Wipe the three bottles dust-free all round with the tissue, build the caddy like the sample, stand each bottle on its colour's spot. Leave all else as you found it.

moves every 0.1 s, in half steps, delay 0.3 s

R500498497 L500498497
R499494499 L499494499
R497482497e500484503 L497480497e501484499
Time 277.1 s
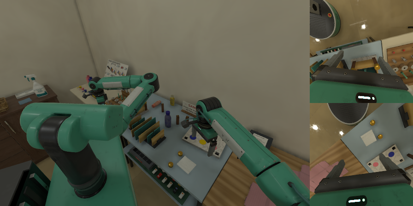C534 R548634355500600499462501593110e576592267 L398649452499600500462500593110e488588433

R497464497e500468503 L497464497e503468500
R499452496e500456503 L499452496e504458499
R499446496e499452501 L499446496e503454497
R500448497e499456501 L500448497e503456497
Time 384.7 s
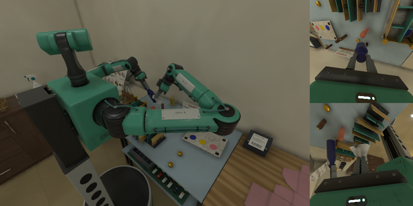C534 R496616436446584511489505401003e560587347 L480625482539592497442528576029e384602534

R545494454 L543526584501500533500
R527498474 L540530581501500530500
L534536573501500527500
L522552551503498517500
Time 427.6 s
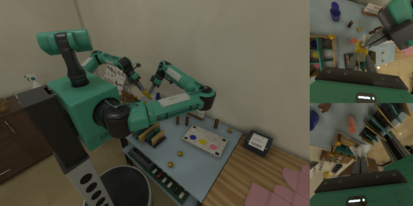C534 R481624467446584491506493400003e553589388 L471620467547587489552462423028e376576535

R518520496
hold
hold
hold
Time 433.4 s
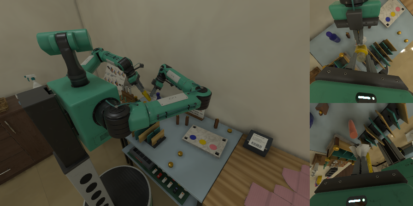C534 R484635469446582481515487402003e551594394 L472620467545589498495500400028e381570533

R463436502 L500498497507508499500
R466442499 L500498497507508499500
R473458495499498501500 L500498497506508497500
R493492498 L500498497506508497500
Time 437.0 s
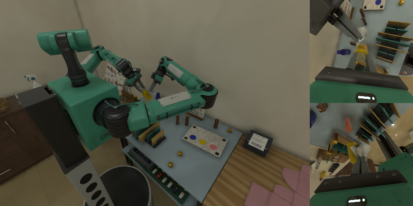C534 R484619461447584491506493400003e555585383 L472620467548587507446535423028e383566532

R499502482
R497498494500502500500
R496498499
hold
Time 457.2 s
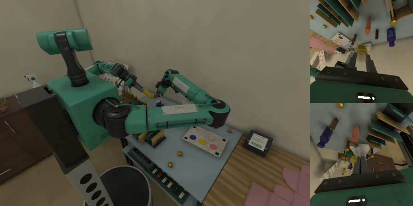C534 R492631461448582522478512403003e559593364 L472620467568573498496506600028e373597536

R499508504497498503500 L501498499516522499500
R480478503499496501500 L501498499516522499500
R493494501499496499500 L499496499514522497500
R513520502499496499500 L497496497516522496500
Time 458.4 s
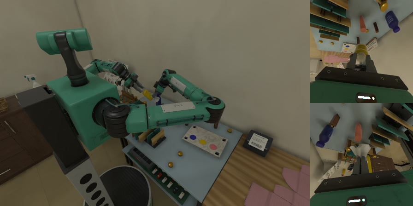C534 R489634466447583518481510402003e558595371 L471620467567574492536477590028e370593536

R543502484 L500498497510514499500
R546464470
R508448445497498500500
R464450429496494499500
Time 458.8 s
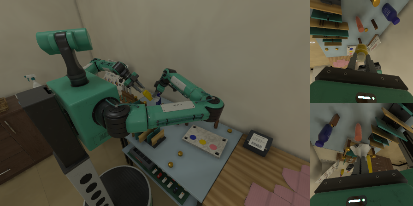C534 R490634467447583516484508402003e558595373 L471620467566575489551466579028e369591536

R449458427496494499500
R453464437496494501500e502478476 Le500502500
R470476457
R486488480
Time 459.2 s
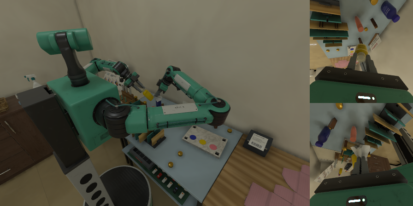C534 R492625456447584514486507401003e559591364 L472620467566575489553465578028e369591536

R493494493 L499498499
hold
hold
hold
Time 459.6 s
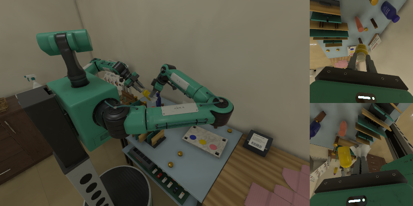C534 R486620446446583511489505401003e560587360 L471620467566575489552465578028e369591536

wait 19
R519522465503492492500 L499516540501500513500
R539544431507482485500 L499534582502500525500
R545552417509478483500 L499538593504500530500
R544552419507478482500 L497536592504500530500e489488500
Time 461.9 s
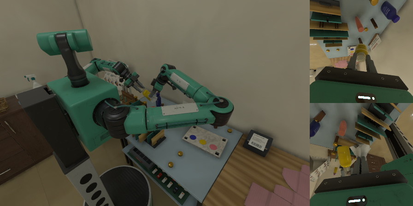C534 R485620446446583511489505401003e560587360 L471620467566575489552465578028e369591536

R545552420506480480500 L497536595504500530500
R544552421506480480500 L498536596504500530500
R544552421506478483500 L498536596504498530500
R545552420506478483500 L499536593504498530500
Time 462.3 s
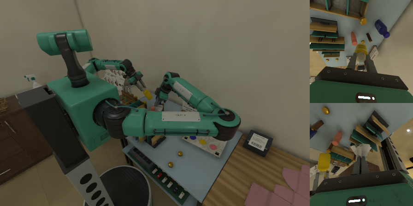C534 R495631430455589509504512401003e560591342 L471628486548587490559476577028e363590536

R545550420505478482500 L499536593505500528500
R544550419503476480500 L497536592505500528500
R544550421502476482500 L496538585505498528500
R544550421503478483500 L497546572505498523500
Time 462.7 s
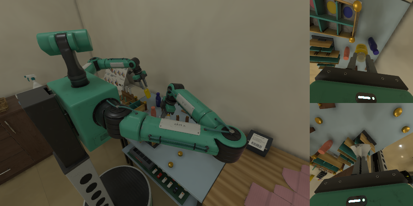C534 R505643413466594507522515404003e555594321 L471637508527596492563489577028e366590536

R545550420503478483500 L501558547504500513500e528514498
R544548421500476483500 L498570521503500506500e520522497
R544548421499476482500 L497576506e514530497
R544550421500476483500 L499576501
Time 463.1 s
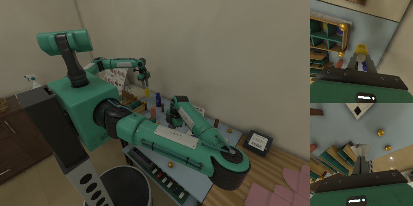C534 R515654396477597505541514410003e547594302 L471646527507600494564500576028e374591536

R544550421499476484500e451488444 L499554499
R544548424497478483500e456488451 L499530499
R538554436499482484500e468490467 L499512499
R526560452499486490500 L497504500
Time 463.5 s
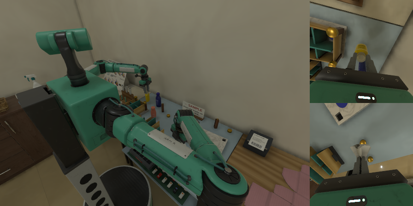C534 R526666378489599502558508419003e536589286 L471663529504600495564501576028e376597535

R513562476500492494500
R504560493
R500540500
R499516501
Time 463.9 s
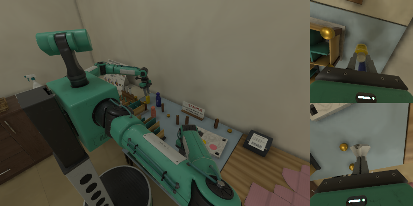C534 R534678364499600500569501428003e528587278 L471667529504600496564500576028e376599535

R496502501
hold
R497498500
hold
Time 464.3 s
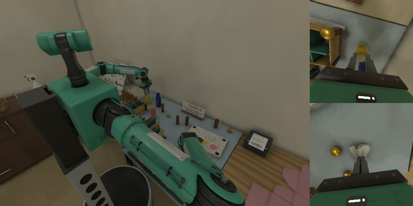C534 R535688363499600501570501429003e531588281 L471667529504600495564501576028e376599535

hold
hold
hold
hold
hold
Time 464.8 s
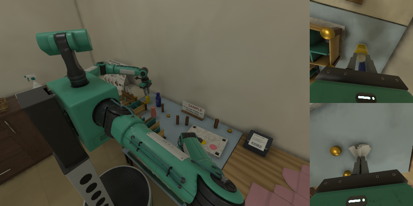C534 R535688363500600501570501429003e531588281 L471667529504600495564501576028e376599535

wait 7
R499498501500500500540 L497504500500500500520
R499498501500500500540
R499498499500498500537
hold
R496492499 L496490496
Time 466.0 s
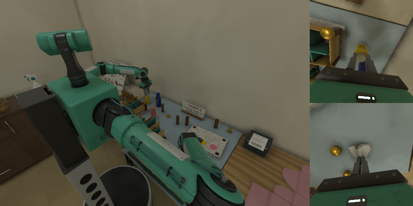C534 R535688363499600501570501428013e531588281 L471667529504600495565501576034e376599535

R497464500 L487460490501500501500
R497432500 L479426481e484462504
R497414500 L465412467504500501500
R496410499 L457416458506500503500
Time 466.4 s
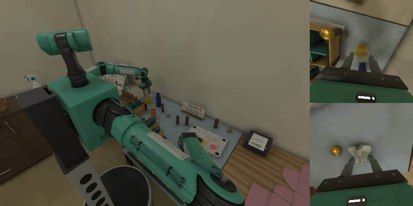C534 R535687363499600501571501429050e530588280 L471667529504600495565501576048e376599535

R497408500e476498481 L457432458504500504500
R499408501e479504484 L462448464503500506500
R500408500e483504488 L478470480
R499412499e490504496 L492490491
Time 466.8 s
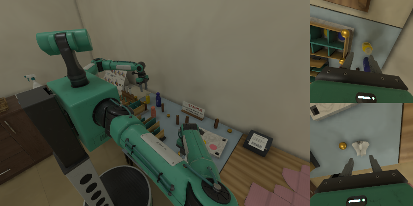C534 R535670363499600501570501429050e524585275 L464650523503600498564500576048e370591536

R497424500e496504499 L499498499500500500500
R497440500499500499500e503504503
R499466499 L497500500
hold
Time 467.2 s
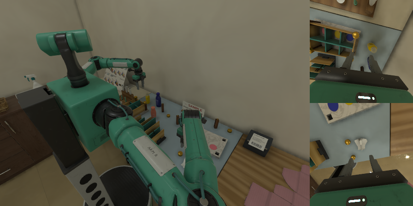C534 R535650363500600501571501429050e519585271 L459643518500600500564500576048e368588536

hold
hold
hold
R497498500 B500499500
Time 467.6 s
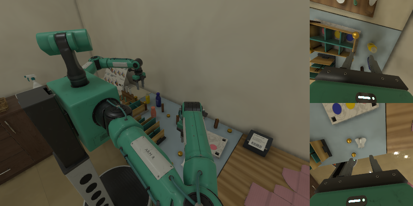C534 R535642363500600500571500429050e519586271 L459643518500600500564500576048e368587536

B499493500
B498481499
B496467499
B494455499
B493446498
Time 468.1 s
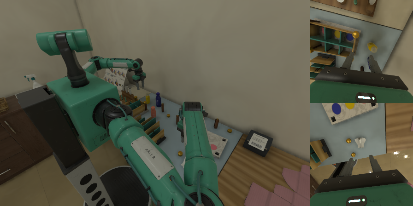C534 R536642362500600500571499429050e520586270 L460643517500600500564500576048e369587535

B493442497
B493441497
B493444498
B494450498
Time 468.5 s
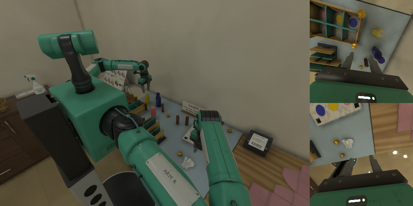C534 R550642345500600500570500429050e531586255 L475643500500600500565500576048e382587521

B495459498
B496471499
B498484500
hold
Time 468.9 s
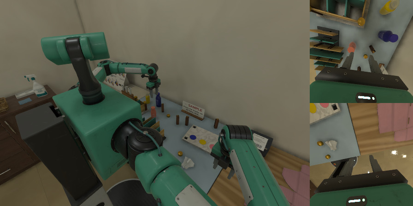C534 R565643325500600500570500428050e547586235 L492643481500600500565500576048e399587502

hold
hold
hold
hold
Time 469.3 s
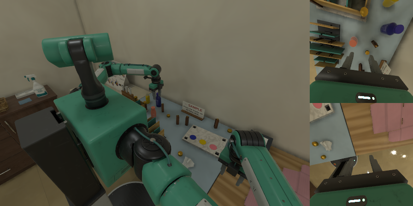C534 R569642321500600500570500428050e552586229 L495643477500600500565500576048e404588496

hold
hold
hold
L512530524500536500490
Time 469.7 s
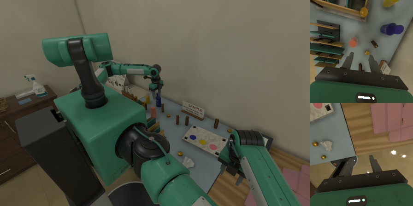C534 R569642321500600500570500428050e552586229 L496643477500600500566500576048e404587496

L530560549500574500500
L536572557500586500500
L533570557501582501500e531524498
L526558544503566500500
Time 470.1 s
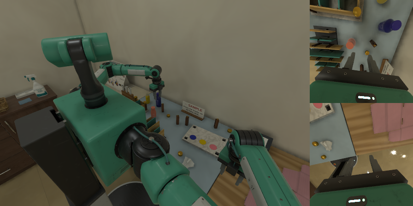C534 R569642321500600500570500428050e552586229 L498647480500600500579500562038e405589496

L517542529501544499500
L505524514501522499500
L500512506
hold
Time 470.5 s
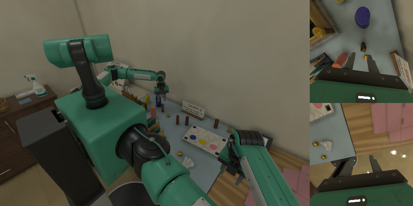C534 R569642321500600500570500428050e552587229 L505661491500600500599500512038e412595496

L497498500500500500500
hold
L497498500
L499504499
L499526499
L499548501500498500500
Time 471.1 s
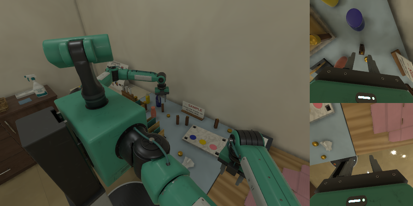C534 R569642321500600500570500428050e552587229 L505664492500600500600500506038e413596495

L499550501
L499538501
L500526500500500497500
L499514499
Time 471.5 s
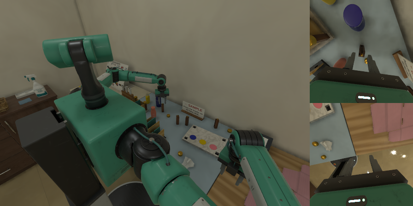C534 R569642321500600500570500428050e552587229 L505670492500600500600500506038e413599495

L497506500
hold
hold
L499498499500500500462
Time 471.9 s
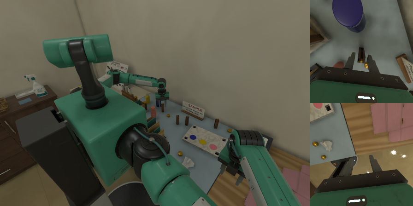C534 R569642321500600500570500428050e552587229 L506676493500600500600500507038e414603495

hold
L497498500
hold
hold
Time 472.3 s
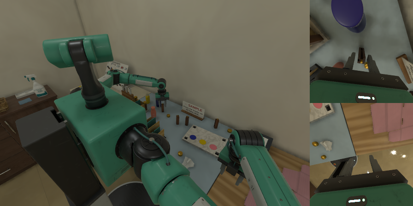C534 R569642321500600500570500428050e552587229 L506677493500600500600500507037e414603495

hold
L497458500e501478501
L497416497500498500500e496456504
L500402494500494500500
L506412489500488500500
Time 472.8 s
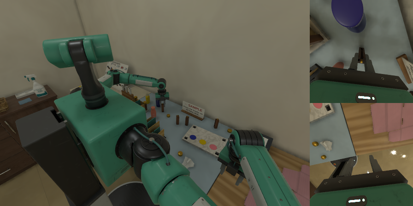C534 R569642321500600500570500428050e552587229 L505677493500600500600500507020e414603495

L522430476500472500500
L537452461500452500500
L555474444500432500500e565488490
L568488432499416499500e579492484
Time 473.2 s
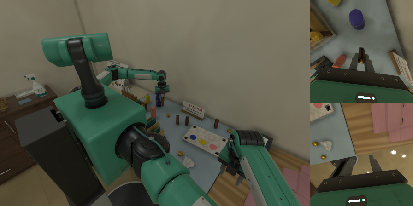C534 R569642321500600500570500428050e552586229 L506658492501600500599499512020e413594496

L575496425499408499500
L576498423499406499500
L575498422499404499500
L573498423500404497500e587504463
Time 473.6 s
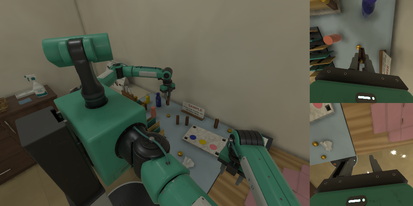C534 R569642321500600500570500428050e552586229 L518651480500600500582500557019e426591493

L575498425500404497500e587502458
L575498425499404499500e587500452
L575500425499404499500e583504448
L573498426500406497500e583504442
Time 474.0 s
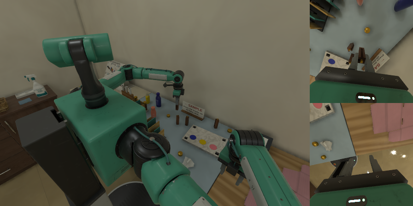C534 R569642321500600500570500428050e552586229 L536651463500600500523500597019e445592487

L566504430500414497500e576510440
L556516440500426497500e563516444
L536536462500450497500e540522461
L517550480499474499500e522528476
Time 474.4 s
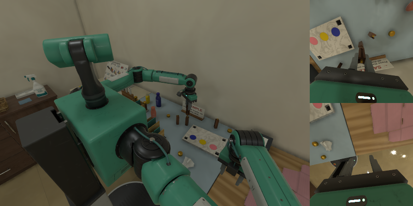C534 R569642321500600500570500428050e552586229 L553651447500600500453500588019e464592475

L506548494499488499500
L499540501
L496528501
L496516499
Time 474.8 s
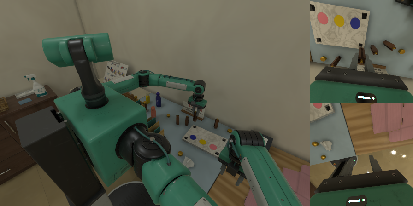C534 R569642321500600500570500428050e552586229 L562659437500600500422500563019e474597466

L497506500
hold
hold
hold
